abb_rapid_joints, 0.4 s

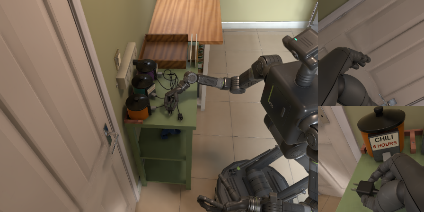R joints 8 31 13 98 62 -60 27, 507 -331 901, 26 72 -65, 94 -34 0, 9, tips 15 30 124, 16 64 125, 7 45 64, -10 41 58, -21 41 52. L joints 1 30 20 123 69 -33 69, 476 300 1141, 55 -82 16, -83 -56 -2, 96, tips 15 12 123, 21 -106 124, 4 -106 125, -13 -107 122, -28 -104 102. Torso joints 323. Base. Camera 675 698 2056, -7 -68 -73, -98 18 -7
T_ROB_R: MoveAbsJ [8.0,30.6,13.3,97.7,62.3,-60.3,26.6], vmax, fine, tool0;
T_ROB_R: g_MoveTo 9.4;
T_ROB_R: Set_thumb [14.6,30.2,124.1];
T_ROB_R: Set_index [15.7,64.3,125.2];
T_ROB_R: Set_middle [6.7,44.8,64.0];
T_ROB_R: Set_ring [-9.5,41.0,57.6];
T_ROB_R: Set_little [-21.5,40.9,51.9];
T_ROB_L: MoveAbsJ [0.7,30.3,19.8,122.5,68.6,-32.6,69.3], vmax, fine, tool0;
T_ROB_L: g_MoveTo 96.0;
T_ROB_L: Set_thumb [15.0,12.0,123.1];
T_ROB_L: Set_index [21.1,-105.6,124.2];
T_ROB_L: Set_middle [4.0,-106.2,125.3];
T_ROB_L: Set_ring [-12.6,-106.9,121.5];
T_ROB_L: Set_little [-28.1,-104.4,102.2];
Set_torso [323.3];
Set_base [0.0,0.0,0.0];

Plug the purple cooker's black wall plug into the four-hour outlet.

T_ROB_R: MoveAbsJ [10.8,28.5,15.9,110.5,40.0,-67.4,53.1], vmax, fine, tool0;
T_ROB_R: g_MoveTo 0.0;
T_ROB_R: Set_thumb [19.6,67.0,106.1];
T_ROB_R: Set_index [22.0,27.4,106.2];
T_ROB_R: Set_middle [6.7,44.9,62.5];
T_ROB_R: Set_ring [-10.6,41.8,56.8];
T_ROB_R: Set_little [-21.4,41.6,51.4];
T_ROB_L: MoveAbsJ [0.8,30.3,19.8,122.6,68.6,-32.7,69.5], vmax, fine, tool0;
